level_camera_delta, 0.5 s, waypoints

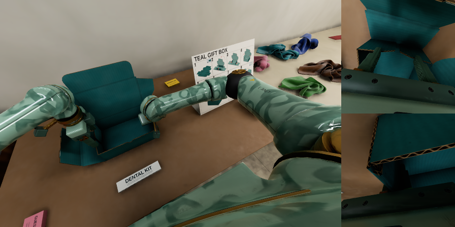R -98 498 346, -20 90 39, -89 0 -45, 9. L -316 438 227, 1 100 0, -45 1 89, 75. Base. Head -25 52. Camera 526, 0 79 62, 100 0 0

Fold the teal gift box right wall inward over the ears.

R499509500501500500496 L499501501500500500500 B500500500 E501500
